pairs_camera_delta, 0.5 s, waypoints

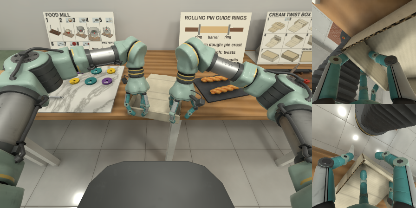R 87 44 533, -8 82 56, -100 -9 0, 57, tips 0 -37 146, 34 18 146, -30 16 146. L -69 28 563, 3 90 44, 26 -44 86, 33, tips 0 22 149, 21 -16 149, -20 -14 148. Base. Head 0 46. Camera 463, 0 -68 -73

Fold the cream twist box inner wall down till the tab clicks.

R: position x=+1 y=-21 z=-22 rotation rx=-0.4 ry=+0.2 rz=+0.0 grip=+5 thumb thumb_x=+0 thumb_y=-2 thumb_z=+1 index index_x=+1 index_y=+1 index_z=+0 middle middle_x=-4 middle_y=+4 middle_z=+1 | L: position x=+0 y=+1 z=+0 rotation rx=-0.1 ry=+0.0 rz=+0.5 grip=-14 thumb thumb_x=+0 thumb_y=-17 thumb_z=-6 index index_x=-6 index_y=+10 index_z=-2 middle middle_x=+9 middle_y=+9 middle_z=-4 | base forward=+0 left=+1 turn_left=-0.1 | head pan=-0.1 tilt=+0.0
